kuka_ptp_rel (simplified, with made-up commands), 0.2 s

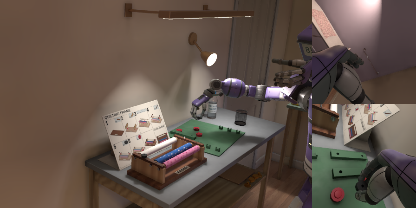R joints 41 71 -17 78 85 -64 -22, 481 -501 120, 0 1 -100, 97 24 1, 18, tips 16 28 125, 24 62 126, 6 62 125, -10 43 56. L joints 34 123 24 132 -112 69 1, 407 301 589, 96 -27 -1, -26 -93 28, 96, tips 15 12 123, 21 -106 124, 4 -106 125, -13 -107 122. Torso joints 515. Base. Camera 917 1402 805, -9 -95 -30, -100 8 4

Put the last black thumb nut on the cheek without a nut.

R: PTP_REL {A1 7.45, A2 -5.90, A3 -3.60, A4 2.01, A5 -3.69, A6 -4.73, A7 0.21}
R: GRIP(3.6)
L: PTP_REL {A1 -0.05, A2 0.03, A3 0.01, A4 -0.01, A5 -0.01, A6 -0.02, A7 0.02}
